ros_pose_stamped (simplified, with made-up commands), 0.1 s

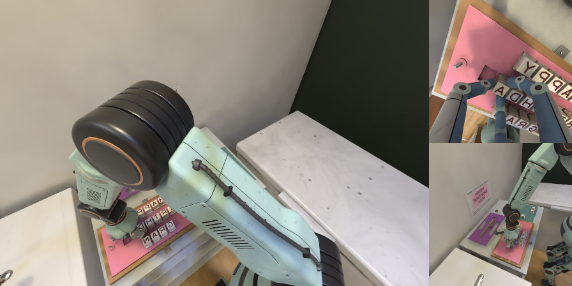R 367 291 864, 1 1 -100, 2 -100 -1, 23, tips 0 -18 146, 18 10 146, -18 11 146. Base. Camera 37 165 1544, 56 -39 -73, -57 -82 0
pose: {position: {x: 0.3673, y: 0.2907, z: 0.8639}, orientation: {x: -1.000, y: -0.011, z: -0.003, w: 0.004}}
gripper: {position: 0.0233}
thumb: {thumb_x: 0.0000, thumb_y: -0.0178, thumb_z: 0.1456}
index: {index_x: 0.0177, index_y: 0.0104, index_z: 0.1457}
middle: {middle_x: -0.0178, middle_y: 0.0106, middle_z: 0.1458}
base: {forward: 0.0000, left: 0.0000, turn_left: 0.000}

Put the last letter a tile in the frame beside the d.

pose: {position: {x: 0.3674, y: 0.2908, z: 0.8641}, orientation: {x: -1.000, y: -0.011, z: -0.003, w: 0.004}}
gripper: {position: 0.0222}
thumb: {thumb_x: 0.0000, thumb_y: -0.0188, thumb_z: 0.1456}
index: {index_x: 0.0187, index_y: 0.0104, index_z: 0.1457}
middle: {middle_x: -0.0188, middle_y: 0.0105, middle_z: 0.1458}
